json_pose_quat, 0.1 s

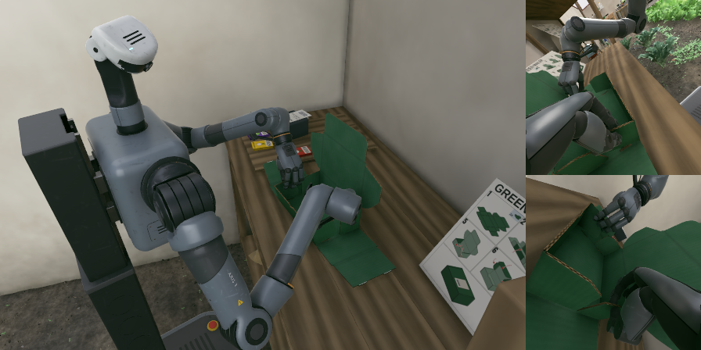R 540 -207 883, 44 -4 -90, 45 88 18, 0, tips 16 36 107, 24 50 109, 6 45 63, -14 43 57. L 477 26 895, -3 1 -100, 12 99 1, 0, tips 17 -38 123, 24 -51 125, 6 -54 124, -13 -56 121. Base. Camera -69 -776 1613, 41 71 -57, 84 -53 -6
{"right": {"position": [0.540, -0.207, 0.883], "rotation": [0.222, 0.247, 0.943, 0.035], "gripper": 0.000, "thumb": [0.016, 0.036, 0.107], "index": [0.024, 0.050, 0.109], "middle": [0.006, 0.045, 0.063], "ring": [-0.014, 0.043, 0.057]}, "left": {"position": [0.477, 0.026, 0.895], "rotation": [0.017, -0.058, -0.998, -0.004], "gripper": 0.000, "thumb": [0.017, -0.038, 0.123], "index": [0.024, -0.051, 0.125], "middle": [0.006, -0.054, 0.124], "ring": [-0.013, -0.056, 0.121]}, "base": [0.000, 0.000, 0.000]}

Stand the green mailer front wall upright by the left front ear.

{"right": {"position": [0.542, -0.209, 0.875], "rotation": [0.216, 0.248, 0.944, 0.032], "thumb": [0.024, 0.055, 0.097], "index": [0.023, 0.031, 0.093], "ring": [-0.013, 0.042, 0.057]}, "left": {"position": [0.485, 0.026, 0.886], "rotation": [0.049, -0.058, -0.997, -0.004], "gripper": 0.001, "thumb": [0.019, -0.052, 0.119], "index": [0.023, -0.043, 0.122], "middle": [0.006, -0.053, 0.124], "ring": [-0.013, -0.055, 0.120]}, "base": [0.000, 0.000, 0.001]}
